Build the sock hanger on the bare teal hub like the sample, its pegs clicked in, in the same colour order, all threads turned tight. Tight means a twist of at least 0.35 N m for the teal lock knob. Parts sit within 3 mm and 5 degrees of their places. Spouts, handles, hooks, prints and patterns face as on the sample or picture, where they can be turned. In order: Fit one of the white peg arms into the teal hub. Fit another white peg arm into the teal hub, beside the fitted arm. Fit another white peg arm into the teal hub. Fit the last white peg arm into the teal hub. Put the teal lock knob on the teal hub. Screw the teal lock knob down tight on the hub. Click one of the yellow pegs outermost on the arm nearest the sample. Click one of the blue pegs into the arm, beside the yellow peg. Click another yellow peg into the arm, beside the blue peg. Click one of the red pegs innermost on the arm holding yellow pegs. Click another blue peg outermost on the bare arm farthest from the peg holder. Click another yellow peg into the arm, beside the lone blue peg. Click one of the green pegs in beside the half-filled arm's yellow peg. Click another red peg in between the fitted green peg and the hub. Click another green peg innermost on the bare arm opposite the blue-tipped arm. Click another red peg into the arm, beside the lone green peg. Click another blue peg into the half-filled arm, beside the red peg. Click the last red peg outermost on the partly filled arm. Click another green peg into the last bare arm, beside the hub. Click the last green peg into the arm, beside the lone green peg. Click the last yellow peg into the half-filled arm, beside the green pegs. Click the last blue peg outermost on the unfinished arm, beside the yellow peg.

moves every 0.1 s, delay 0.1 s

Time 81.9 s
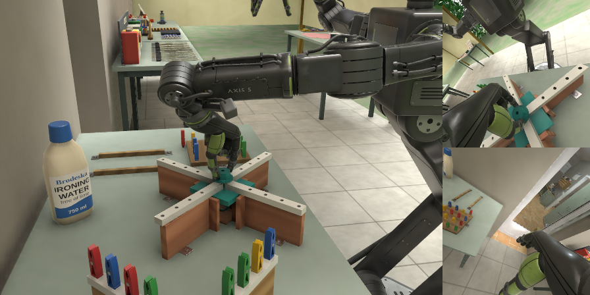C523 R541527605500600500400500502096t515488623i521606624m504606625r487607622l472604602e604533640 L496595431499600501428500431013t513471624i515432625m507455563r489457556l478458551e549538407

hold
hold
hold
Lt501493498i501509498
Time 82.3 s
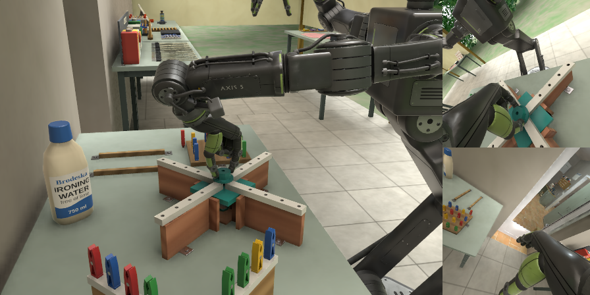C523 R541527605500600500400500502096t515488623i521606624m504606625r487607622l472604602e604533640 L496595431501600500422501438014t513472624i515432625m507455563r489457556l478458551e546538412

Lt501500500i500500501
Lt500502500i500498500
Lt500504500i500496500
Lt500507500i500495499m500501503r500501502l500501501
Lt501506501i500495500m500501506r501503503l501502504
Lt502504500i501498500m500502507r500501505l500501503
